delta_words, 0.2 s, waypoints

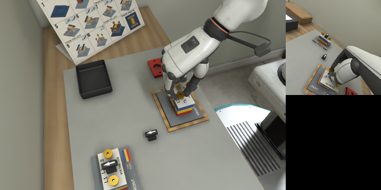R 91 488 379, 0 100 0, -95 0 -30, 6, tips 21 48 177, 22 87 178, 9 64 90, -15 60 80, -31 59 73. Camera 1426, -4 79 61, 100 5 0

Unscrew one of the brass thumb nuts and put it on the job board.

R left 44 up 3 near 12 close 6t502514496i502489497m500500500r500500500l501499500
